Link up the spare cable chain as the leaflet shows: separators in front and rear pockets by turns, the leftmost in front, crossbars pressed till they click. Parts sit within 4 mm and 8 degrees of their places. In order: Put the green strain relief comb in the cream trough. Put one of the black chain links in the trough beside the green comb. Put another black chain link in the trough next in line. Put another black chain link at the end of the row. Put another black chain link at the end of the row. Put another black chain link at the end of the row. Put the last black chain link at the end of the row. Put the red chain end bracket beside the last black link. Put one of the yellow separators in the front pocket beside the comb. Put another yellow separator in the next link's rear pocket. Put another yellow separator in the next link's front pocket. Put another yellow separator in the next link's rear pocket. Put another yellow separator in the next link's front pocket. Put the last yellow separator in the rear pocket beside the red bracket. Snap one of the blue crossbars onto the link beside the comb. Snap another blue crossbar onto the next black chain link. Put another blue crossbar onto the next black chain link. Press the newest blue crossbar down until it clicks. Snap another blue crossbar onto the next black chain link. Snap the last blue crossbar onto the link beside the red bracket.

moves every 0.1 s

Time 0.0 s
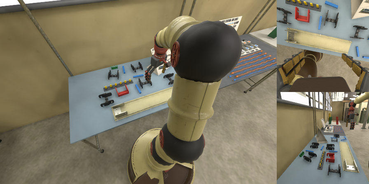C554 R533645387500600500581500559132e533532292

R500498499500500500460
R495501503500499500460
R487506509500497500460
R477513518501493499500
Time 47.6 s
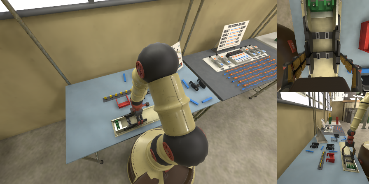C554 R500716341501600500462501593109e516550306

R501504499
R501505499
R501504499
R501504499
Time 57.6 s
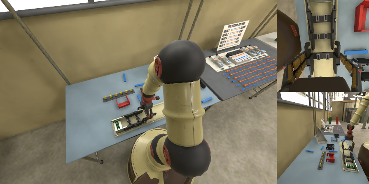C554 R518705348500600500463500593109e528544299

hold
hold
hold
R500498500
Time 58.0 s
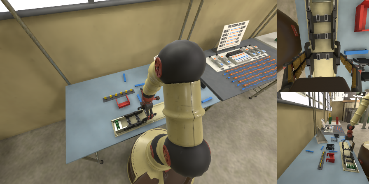C554 R518705347500600500463500593109e528544299

R500498501
R501499501
hold
hold
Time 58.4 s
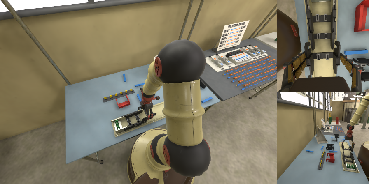C554 R518705348500600500463500593109e528544299

hold
R500498499
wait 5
R501498499
hold
hold
R501499499
R501501498
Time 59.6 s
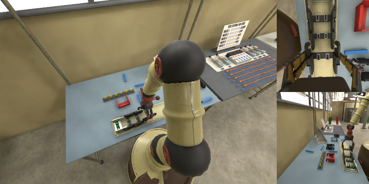C554 R518705348500600500463500593109e528544299

R501502498
R500503499501500500500
R500504499
R501505499
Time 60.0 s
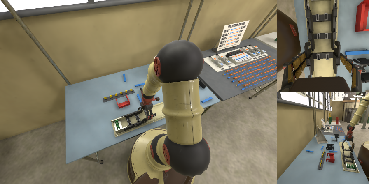C554 R518707347500600501463499593109e527545300

R501505499
R501504500
R500504499
R500504499
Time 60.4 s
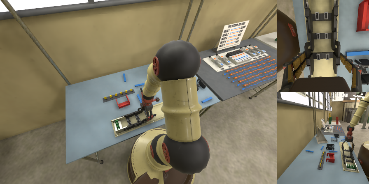C554 R518710347500600501463499593109e527546303

R500505499
R501504500
R501504499
R501504499
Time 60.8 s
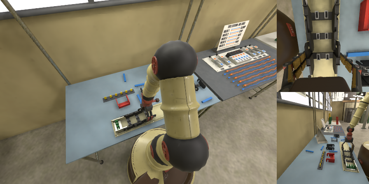C554 R518712347500600501463499593109e527548305

R500505499
R500505500
R500505499
R501504499
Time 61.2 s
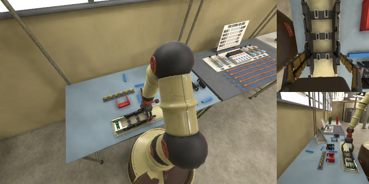C554 R518715347500600501463499593109e526549307

R501504499
R500504499
R500505499
R500504500
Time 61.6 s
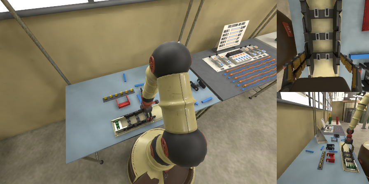C554 R518717347500600501463499593109e526551310

R501504500
R501504499
R501504498
hold
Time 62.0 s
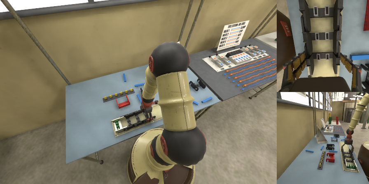C554 R518719347500600501463499593109e525552312

R500500499
hold
hold
R500498499
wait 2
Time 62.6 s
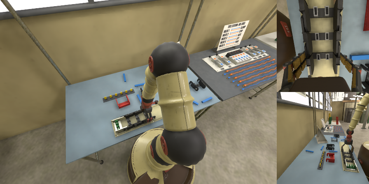C554 R518719348500600501463499593109e525552312

R501499499
R501499499500500500513
hold
hold
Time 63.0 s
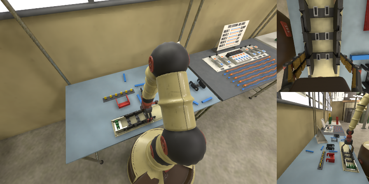C554 R518719347500600501463499593109e525552312

hold
hold
hold
R501496499
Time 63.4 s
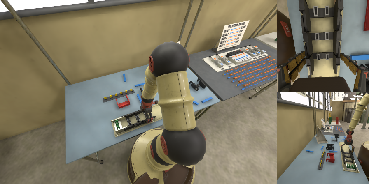C554 R518719347500600501463499593122e525552312

R501486499
R501475503500502500500
R502467516500507500500
R504467531500514500500
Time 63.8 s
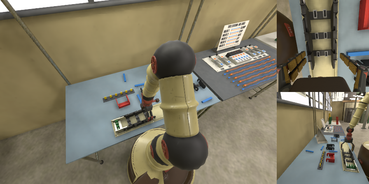C554 R518713348500600501464499593122e527548306

R505477543500524500500
R506489547499532500500
R505497545499536500500
R505499542500536500500
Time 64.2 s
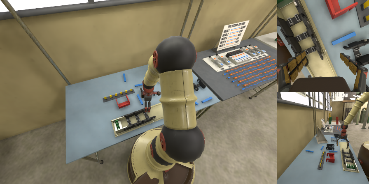C554 R520706367500600499506501600122e528548312

R505499537501536500500
R505499536501536500500
R505499537501536500500
R505500538501535500500
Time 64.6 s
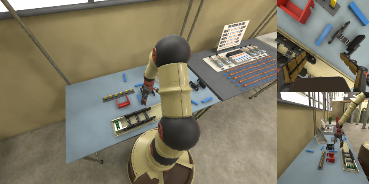C554 R522706383500600499554501584122e529552321

R504501539501535499500
R504501540501534499500
R505503539501530500500
R505504537501524500500
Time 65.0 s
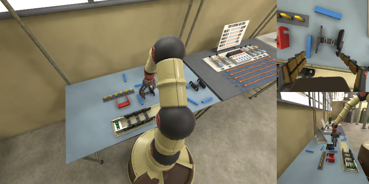C554 R523707397500600499584500555122e529558331

R504507529501515500500
R502508519501507500500
R500505508501502500500
hold
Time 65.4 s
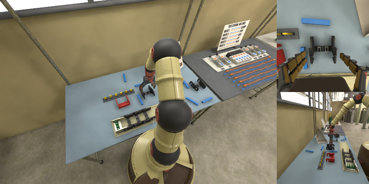C554 R525711407500600499593501537122e530563337

R500497498501500500500
R500498498
hold
hold
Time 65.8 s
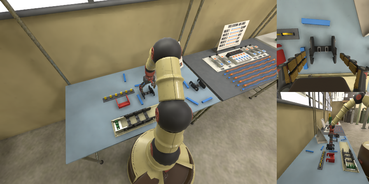C554 R524710408500600500593500537122e530563338

hold
R499498498
hold
hold
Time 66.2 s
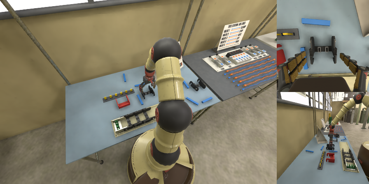C554 R524710408500600500593500537122e529563338

hold
R500505499
R500511498
R500517497
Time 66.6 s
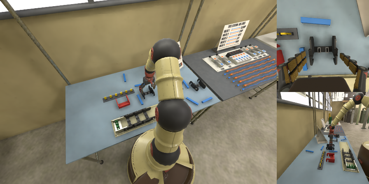C554 R524714407500600500593500537122e529564339

R500518498
R500516499
R500511499
R500504499
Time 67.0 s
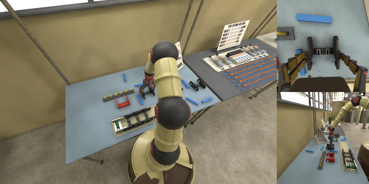C554 R524720407500600499593500537122e529568342

R500500498
hold
R500498498500500500479
hold
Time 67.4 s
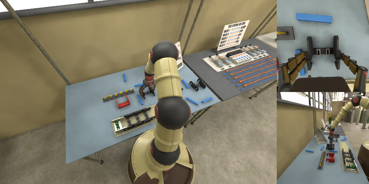C554 R524720407500600500593500537122e529569342

hold
hold
hold
hold
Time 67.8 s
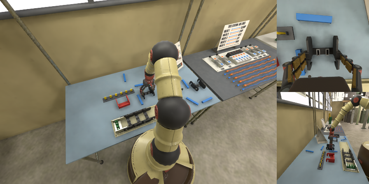C554 R524720407500600500593500537110e529569342

hold
hold
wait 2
R499487499
R500474497501502500500
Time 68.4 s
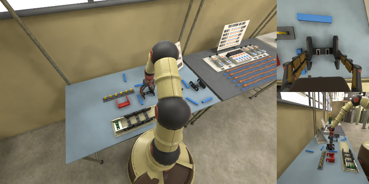C554 R524718407500600500593500537109e529568341

R502460490501510500500
R504456479500520500500
R506463470500528500500
R508474464499533500500
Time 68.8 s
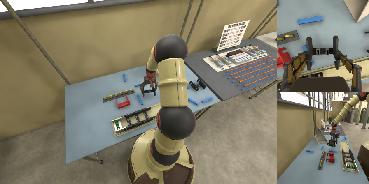C554 R526703399500600501600500509109e530557330

R509486461499535500500
R508491462499535500500
R508496462499535500500
R507497463499535500500
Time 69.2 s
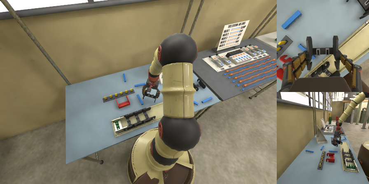C554 R529700386500600501594501466109e532550319

R508498463500535500500
R508498462500534500500
R509499460500534500500
R509500458499533500500
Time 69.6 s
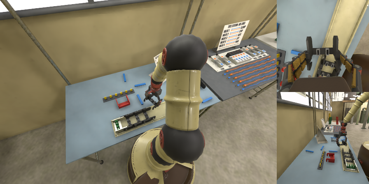C554 R533701369500600501562501422109e533546309

R508502458499529500500
R508504461499523499500
R506508471499514499500
R504511482
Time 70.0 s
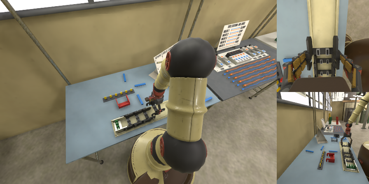C554 R536703356500600500538500407109e534544303

R501508493500501500500
hold
R500498499
hold
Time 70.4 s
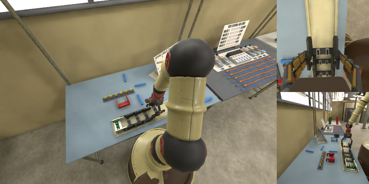C554 R536705355500600500537500407109e535545303

hold
hold
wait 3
R501499498
R501500498500500501500
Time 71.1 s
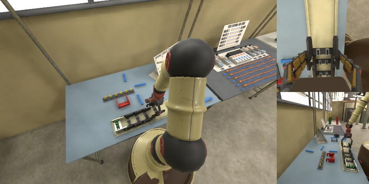C554 R536705355500600500538500407109e535545303

R501502499
R500503499
R500504499
R500504499
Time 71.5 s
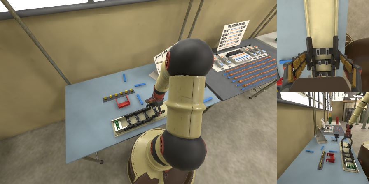C554 R536707355499600500538500407109e535546305

R500504499
R500504499
R500505499
R500505499
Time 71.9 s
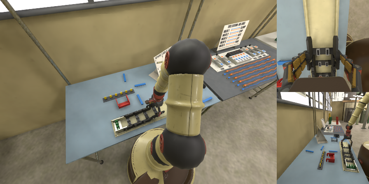C554 R536710355499600500537500407109e535548307

R500504499
R500504499
R500504499
R500505499
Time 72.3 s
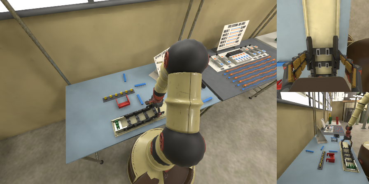C554 R536712355499600500537500407109e535549309

R500504499
R500504498
R500504499
R501505499
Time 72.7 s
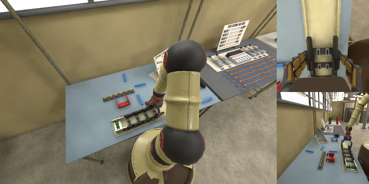C554 R536715355499600500538500407109e535550311

R500505499
R500504499
R500504499
R500504499
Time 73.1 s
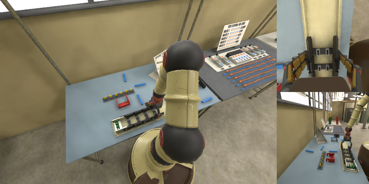C554 R536717355499600500538500407109e536552313

R500504499
R500504499
R500503499
R500501498
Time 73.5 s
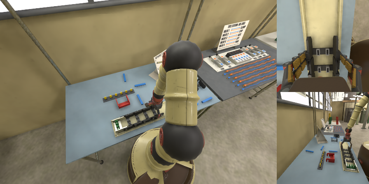C554 R536719355499600500538500407110e536553315

hold
hold
R500498499
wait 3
R500499499500500500512
hold
hold
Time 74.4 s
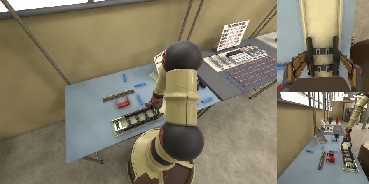C554 R536719355499600500537500407109e536553316

hold
hold
hold
R500496499
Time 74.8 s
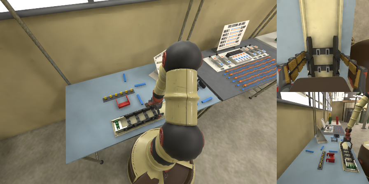C554 R536719355499600500538500407122e536554316

R500487499
R502476501
R510467510
R520466521500500500503
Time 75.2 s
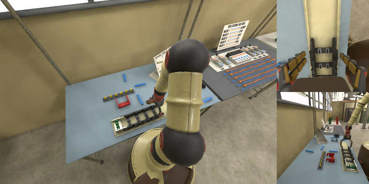C554 R538712356499600500538501407122e536549310

R532475537
R541488548499499500500
R545498553
R546500553
